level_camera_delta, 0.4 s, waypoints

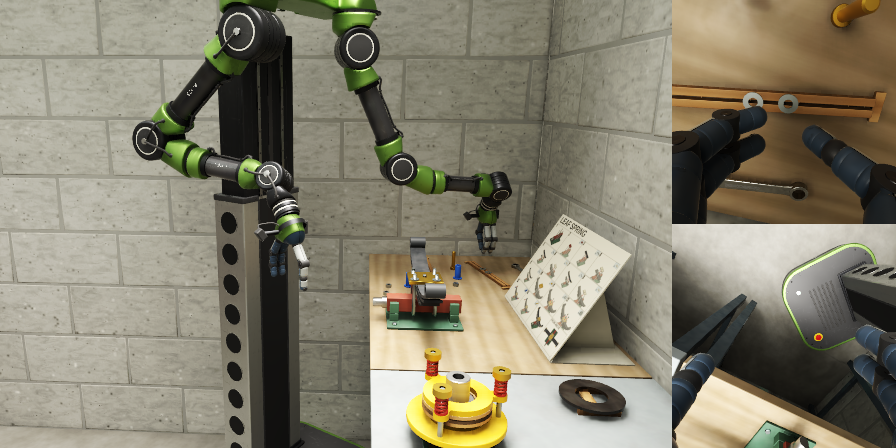R -107 417 1225, 0 100 1, -57 -1 82, 103, tips 0 -61 145, 12 59 147, -12 59 147. L 518 503 1805, 0 100 -1, -16 1 99, 26, tips 0 22 145, 12 -21 147, -12 -21 147. Base. Camera 1435, 0 23 97, 100 -1 0

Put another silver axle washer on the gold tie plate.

R499500499500500500501t500500500i500500499m500500499 L504504505501497499501t500501500i500500500m500500500 B500500500
